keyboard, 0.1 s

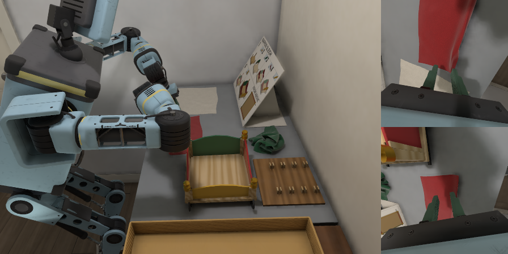R -124 694 931, 36 93 1, -92 36 -17, 27. L -123 710 1137, 33 94 -1, -94 33 2, 32. Base. Camera 1527, -4 58 81, 100 7 0

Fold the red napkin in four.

R> d3 r5 w5 k1 q4 j1 L> d3 r5 w2 j1 z7
